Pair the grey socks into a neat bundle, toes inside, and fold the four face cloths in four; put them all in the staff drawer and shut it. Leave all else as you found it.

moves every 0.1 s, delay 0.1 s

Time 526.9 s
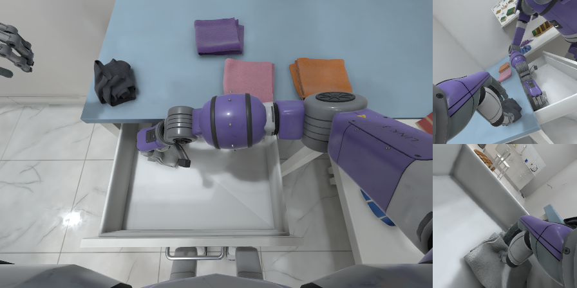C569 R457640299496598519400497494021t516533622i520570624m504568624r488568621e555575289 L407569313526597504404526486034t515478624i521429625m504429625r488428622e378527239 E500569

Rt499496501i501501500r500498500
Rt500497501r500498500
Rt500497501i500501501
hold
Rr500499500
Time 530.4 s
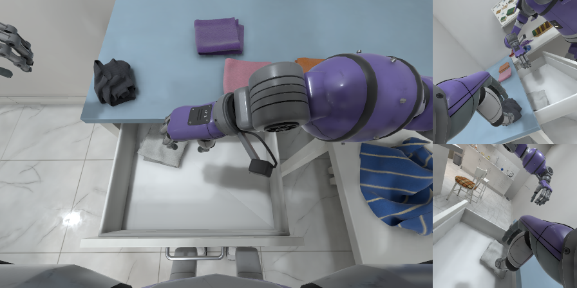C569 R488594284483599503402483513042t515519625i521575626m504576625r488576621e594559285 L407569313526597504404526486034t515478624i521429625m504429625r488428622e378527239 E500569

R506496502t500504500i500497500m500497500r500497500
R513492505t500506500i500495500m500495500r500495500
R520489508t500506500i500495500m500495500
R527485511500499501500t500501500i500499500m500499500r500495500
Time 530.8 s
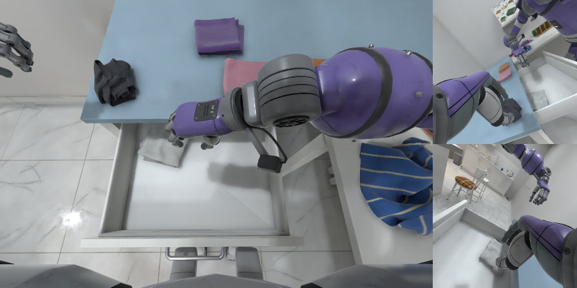C569 R493591286483599503402483513032t515524625i521571626m504571625r488572621e599555283 L407569313526597504404526486034t515478624i521429625m504429625r488428622e378527239 E500569

R533483513t500506498i500496499m500498499r500497500
R537482515t500501500i500498500m500498500
R539482517499499501500t500504500i500497500m500498500
R539484518t500507498i500496499m500498499
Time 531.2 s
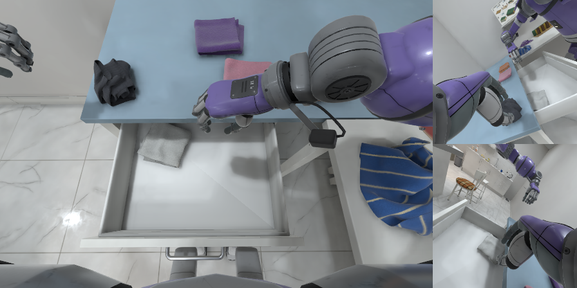C569 R508583292481598502402481511027t515527624i521568625m504569625r488569621e613544274 L407569313526597504404526486034t515478624i521429625m504429625r488428622e378527239 E500569

R539486518t500499500i501500500m500499500
R538489518500499500500i500501500
R538491519500499501500
R539493519
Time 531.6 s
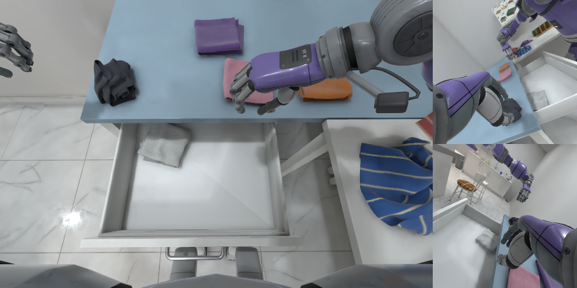C569 R525578300480598502403480510027t515526624i521568625m504568625r488569621e622537261 L407569313526597504404526486034t515478624i521429625m504429625r488428622e378527239 E500569

R538495519500499501500
R538498519
R538500521500498501500
R539502523500498502500e503495493
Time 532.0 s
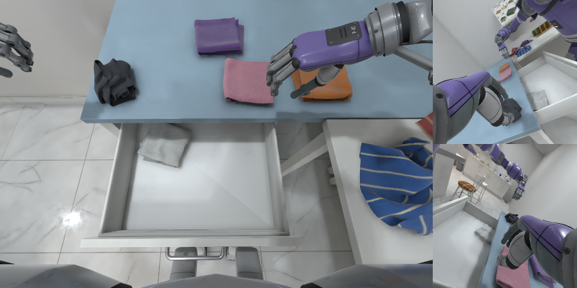C569 R542576309478598502403478509027t515526624i521568625m504568625r488569621e625534254 L407569313526597504404526486034t515478624i521429625m504429625r488428622e378527239 E500569

R539503523500498503500
R540504525500497503500
R539506526500497503500
R538507525500498503500
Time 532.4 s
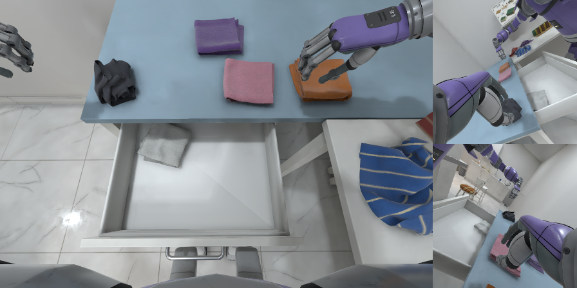C569 R558578319473596501404473505027t515526624i521568625m504568625r488569621e625535255 L407569313526597504404526486034t515478624i521429625m504429625r488428622e378527239 E500569

R538508525500498503500
R538509524500497502500
R537510523500497502500
R535511521500498502500e489506520
